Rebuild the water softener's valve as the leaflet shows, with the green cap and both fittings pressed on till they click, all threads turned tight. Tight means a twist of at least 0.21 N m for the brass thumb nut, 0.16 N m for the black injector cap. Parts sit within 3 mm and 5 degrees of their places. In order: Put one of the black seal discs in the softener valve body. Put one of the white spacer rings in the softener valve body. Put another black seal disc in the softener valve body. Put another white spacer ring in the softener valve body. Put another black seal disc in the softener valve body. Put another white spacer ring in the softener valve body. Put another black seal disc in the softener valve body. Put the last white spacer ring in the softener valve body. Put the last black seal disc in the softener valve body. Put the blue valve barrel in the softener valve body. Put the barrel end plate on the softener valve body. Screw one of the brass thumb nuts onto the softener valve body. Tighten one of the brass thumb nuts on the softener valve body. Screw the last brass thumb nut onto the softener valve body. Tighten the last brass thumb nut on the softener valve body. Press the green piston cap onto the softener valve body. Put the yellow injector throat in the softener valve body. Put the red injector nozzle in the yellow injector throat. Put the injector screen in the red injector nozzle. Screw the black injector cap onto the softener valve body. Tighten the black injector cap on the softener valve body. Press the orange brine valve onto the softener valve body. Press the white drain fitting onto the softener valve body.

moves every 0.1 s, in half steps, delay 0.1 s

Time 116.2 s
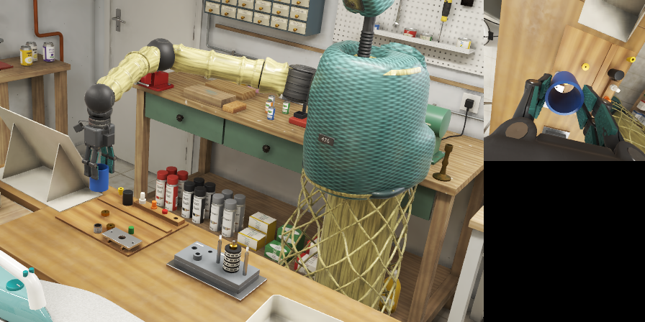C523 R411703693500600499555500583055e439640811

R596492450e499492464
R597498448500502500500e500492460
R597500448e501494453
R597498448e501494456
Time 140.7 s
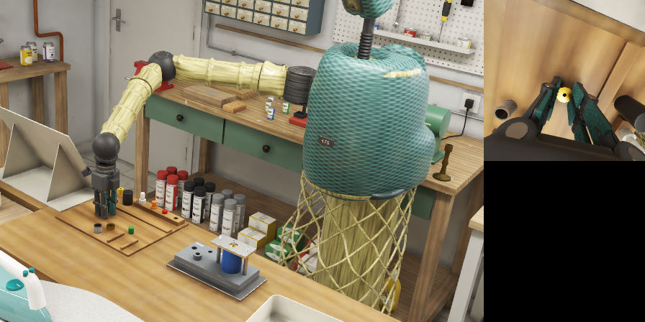C523 R409751714500600500556500583023e440654824

R502462501
R502468501
R501482498
hold
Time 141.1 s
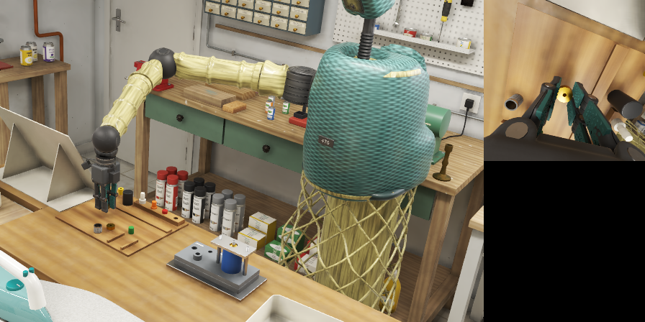C523 R409744714500600500556500583023e440652826

hold
hold
R502498501
hold
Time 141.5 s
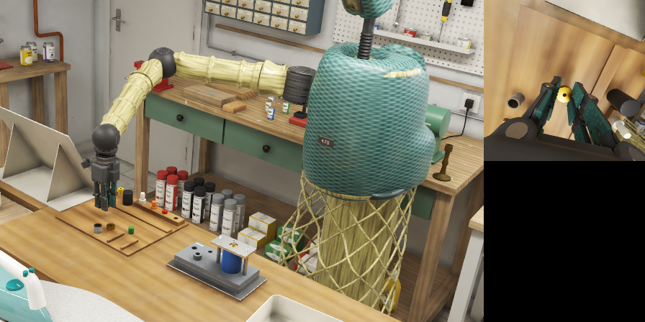C523 R409743714500600500556500583023e440651826

R502498501
R502498501
R502498501
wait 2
R501474498e500498503
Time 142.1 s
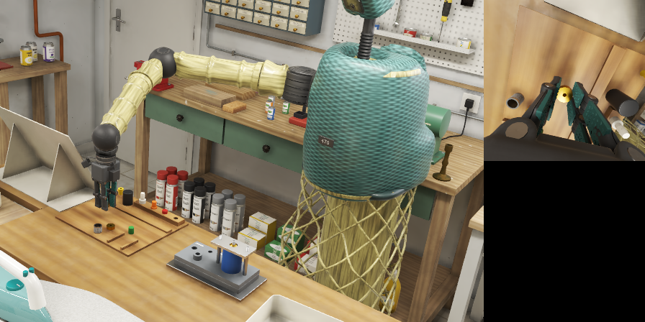C523 R409743715500600500556500583023e440651826

R503446500e503488512
R504420498e503478512
R506406495500498500500e503476510
R523404482500494500500
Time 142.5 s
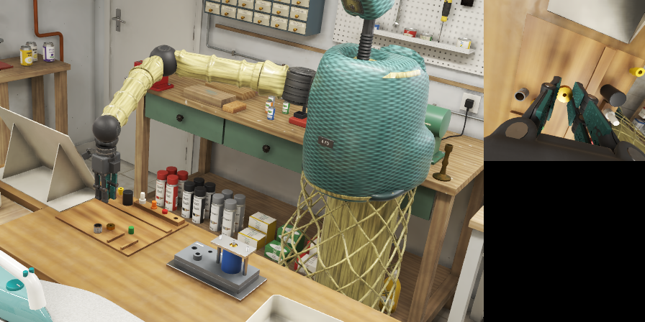C523 R410733715500600499556501583023e441649828

R544414468503490500500
R563432453503484500500
R579454442500480500500e495482461
R585476437500478500500e493490452
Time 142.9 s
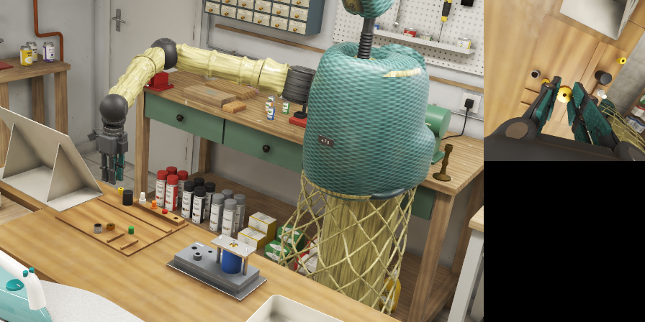C523 R418715709500600500549500587023e441642826

R588492436501478498500e493494447
R588498436501478498500e493492442
R589498435498478499500e495490436
R589498435498478499500e497492435
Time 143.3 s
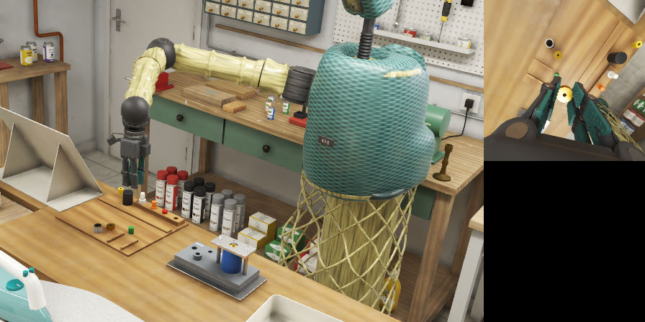C523 R437712695500600501534500594023e439640814

R589498435500476500500e497496430
R588500436500476500500e500494427
R588500436498478499500e503492427
R591498436498478499500e505494424
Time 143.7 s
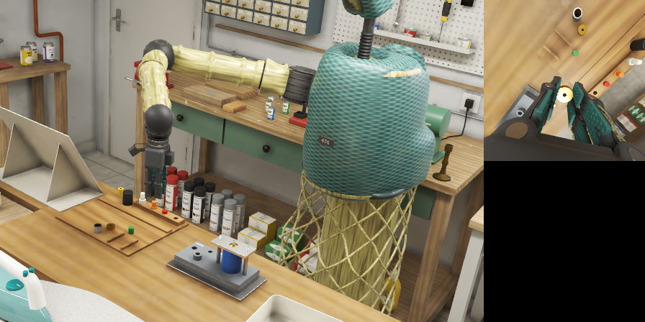C523 R456712681499600500517500599023e439639799

R590498438500478500500e509494419
R589500435500478500500e511498416
R589500435498478499500e515498414
R588498436498476499500e517496418
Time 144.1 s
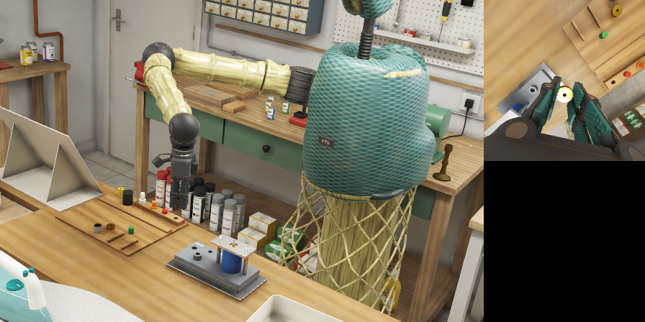C523 R476712667499600500500500600023e441637781

R587498438498476499500e522496414
R588498436500478500500e525496414
R588500436500478500500e529500412
R589500435500478500500e532500414
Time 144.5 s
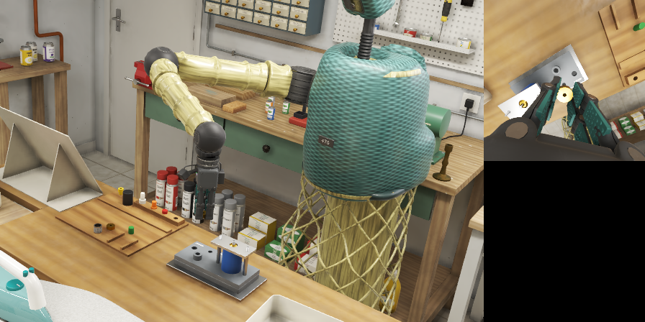C523 R495712653500600500483500598023e446636761

R587502438498478499500e535500417
R583504440498478499500e537502421
R575506447498480499500e537506428
R564512455500484500500e534514435
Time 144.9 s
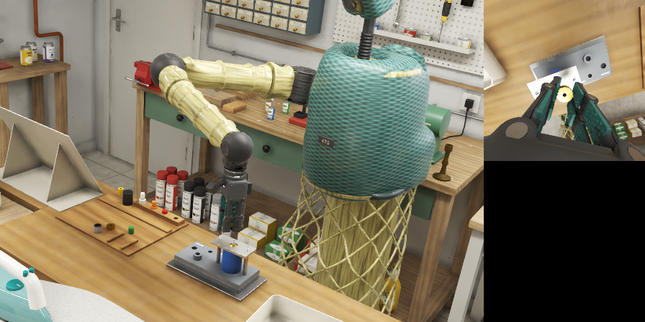C523 R514712640500600500466500594023e454636742

R551514463500488500500e527512450
R532520477497492500500e517510470
R516522489497496500500e507510488
R504512498e502510494
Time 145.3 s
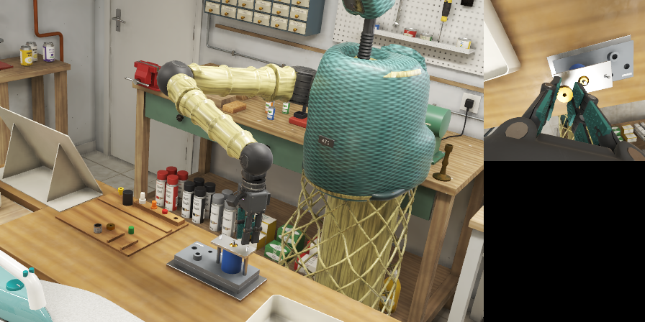C523 R526716632500600500457500590023e460639731

hold
hold
hold
R502502501
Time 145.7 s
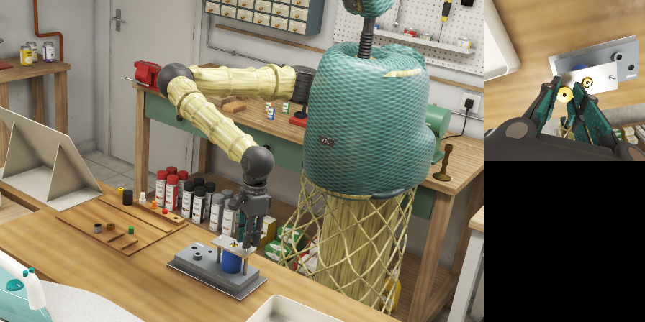C523 R526718631500600500457500590023e460640730

R502506501
R501510498
R501514498
hold
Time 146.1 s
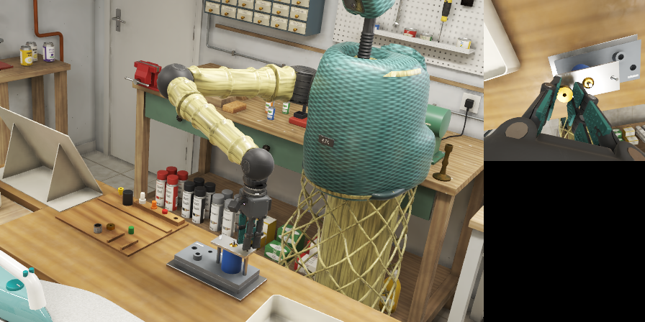C523 R526719631500600500457500590023e460641730

hold
hold
hold
R502506501
R502512501
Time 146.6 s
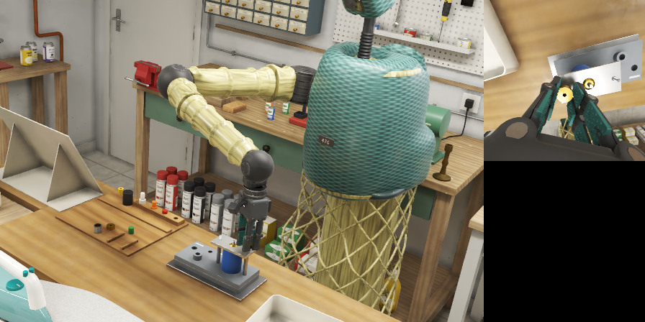C523 R526720631500600500457500590023e461641730

R501510498
hold
hold
R501502498500542500490e500504500
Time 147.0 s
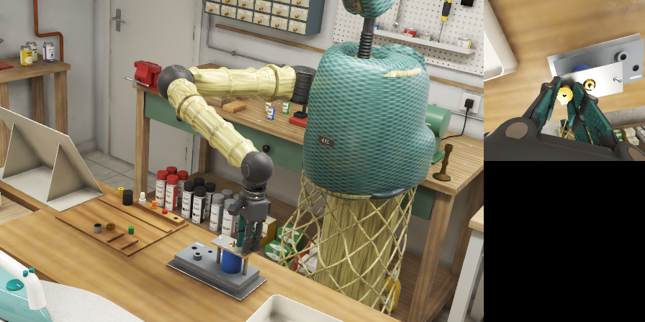C523 R526722631500600500457500590023e461641730

R503502500500586500500
R503502500500602500500e502496497
R503502500500602500500
R503502500498604499500e502496497
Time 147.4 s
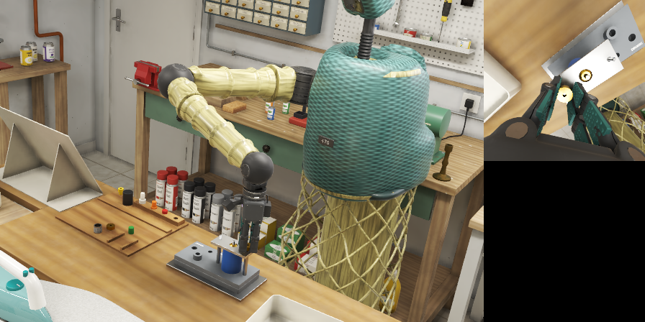C523 R526722631499600500506500600023e461641730

R503502500500604500500
R503502500498602499500e502496497
R503502500498602499500
R503502500500602500500e502490501
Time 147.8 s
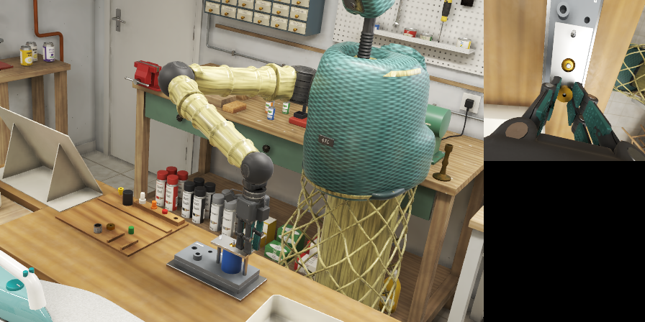C523 R526722631500600500575500567023e461639729

R503502500500604500500e502492501
R503502500500602500500e501496498
R503502500500602500500
R503502500500604500500e504488498
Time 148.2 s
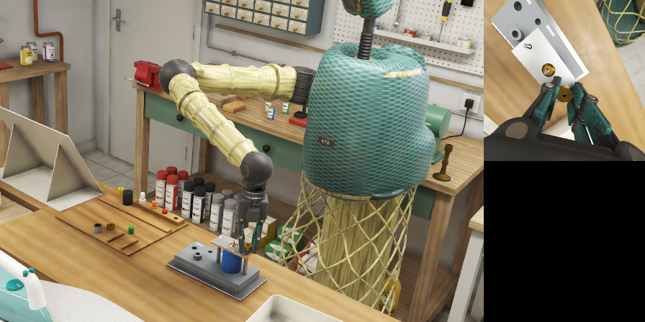C523 R526722631500600500600500496023e462637729

R503502500500602500500e503492500
R503502500500602500500e503490500
R503502500500602500500e504486498
R503502500499602502500e504486498
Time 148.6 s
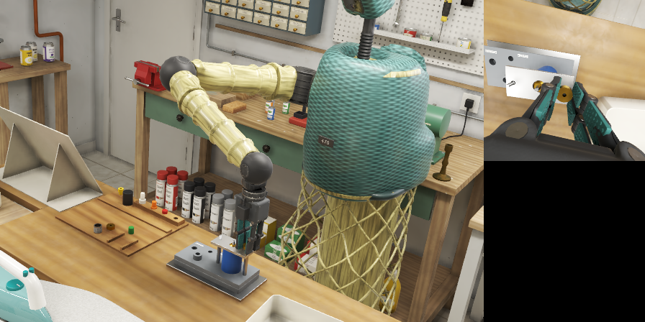C523 R526722631500600500575500433023e463633729

R503502500499604502500e505486496
R503502500500602500500
R503502500500602500500e505486496
R503502500500602500500
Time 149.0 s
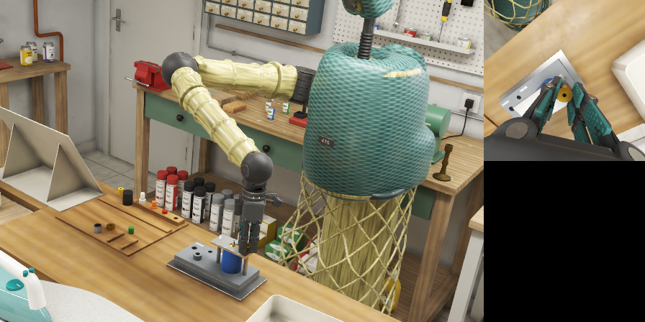C523 R526722631500600500497500400023e464630728

R503502500498596499500e505488496
R503502500500560500500
R503502500500520500500
hold
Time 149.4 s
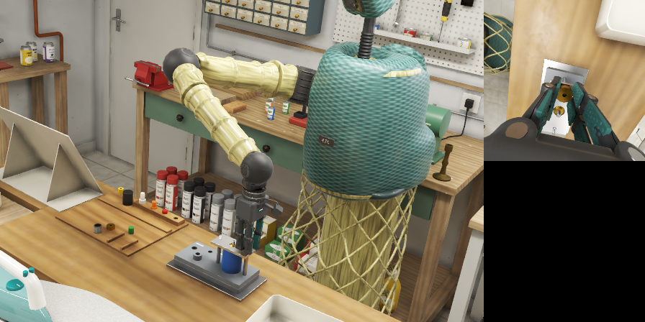C523 R526722631500600500437500422023e465627728

hold
R503502500500500500514
hold
hold
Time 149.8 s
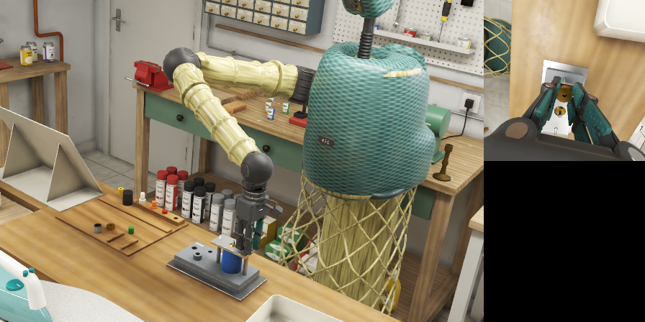C523 R526722631500600500436500423023e465627727

hold
R500498500498496499500
R500498500500488500500
R500498500500474500500
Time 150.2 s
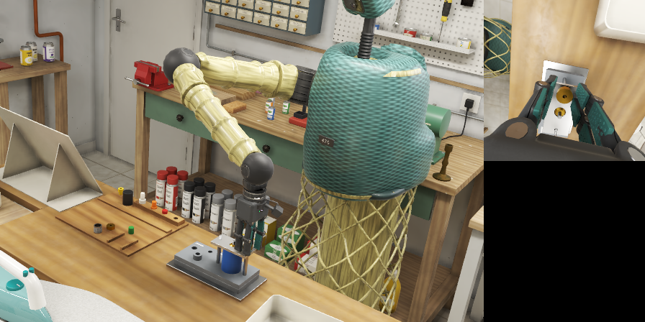C523 R526722631500600500436500423037e465627728

R500498500500442500500e495512504
R500498500500412500500e492522504
R500500500500400500500e493522502
R500500500500398500500e494520501
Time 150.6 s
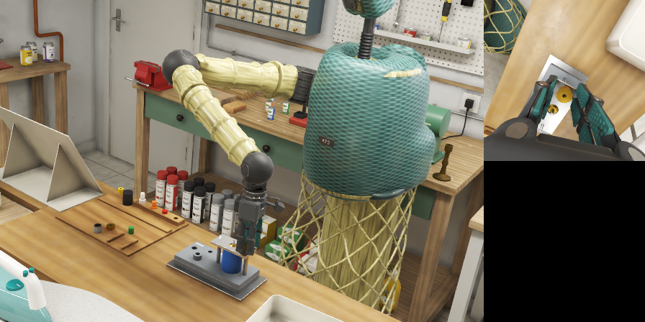C523 R526722631500600500474500404037e464629728

R503500500500398500500
R502500501500398500500e497514500
R500500500502396501500e495518504
R500502500500398500500e495516504
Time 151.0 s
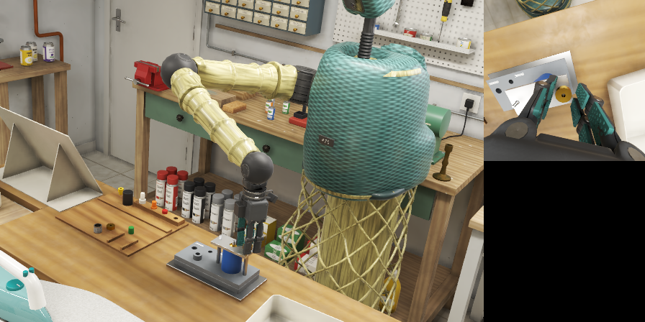C523 R526722631500600500549500413037e463632729

R500500500500398500500e496514502
R500498500500398500500e497514500
R500500500500398500500e497514500
R500502500500398500500e498514499
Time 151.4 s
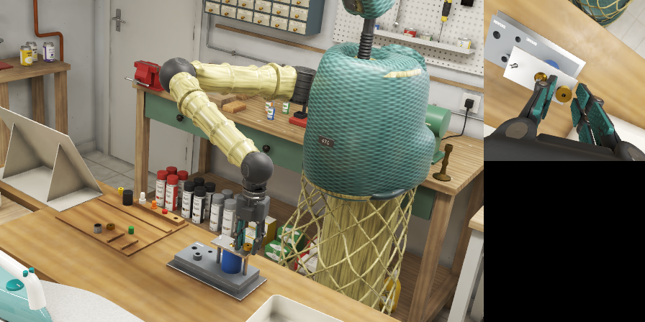C523 R526722631500600500593500464037e462636729

R502500501500396500500e500514497
R503498500500398500500e500512497
R500500500500398500500e500512497
R500500500500398500500e498508503
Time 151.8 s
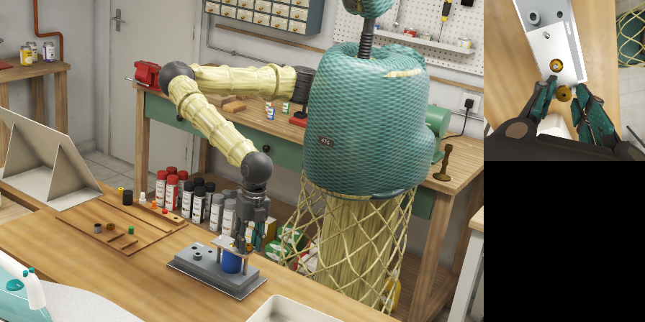C523 R526722631500600500588500548037e461639729

R500500500500398500500e498508503
R502500501500396500500e499508502
R503500500500398500500e500510497
R503500500500398500500e500512497
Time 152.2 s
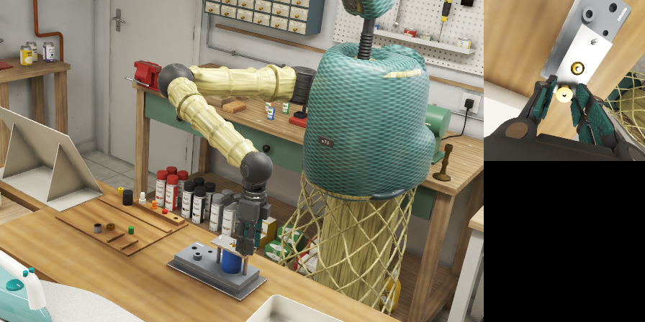C523 R526722631500600500538500593037e461640730

R500500500500398500500e498506503
R499502502500398500500e499508502
R498498499500398500500e498506503
R501498498500396500500e498506503
